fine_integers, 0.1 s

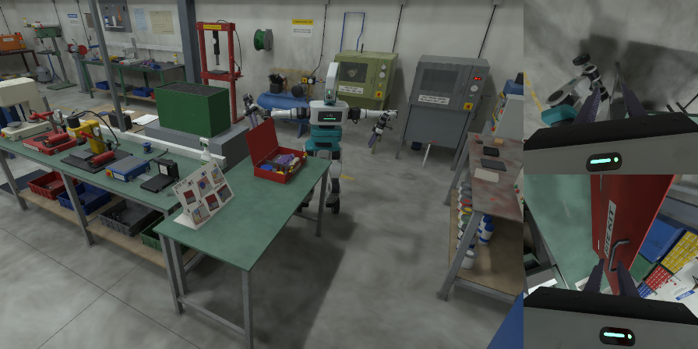R 352 -635 324, 68 29 -68, 35 68 64, 30. L 328 322 150, -5 -29 -95, 99 -17 0, 50. Base. Camera 2701 -496 1219, -87 -3 -50, -3 100 0
35232,-63548,32417,7765,23021,7154,2987,32845,32249,15010,22366,18890,-3410,4986,0,0,0

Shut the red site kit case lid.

36366,-63058,31217,7775,23031,7137,2987,32853,32251,15021,22366,18892,-3407,4986,-5,-3,-2
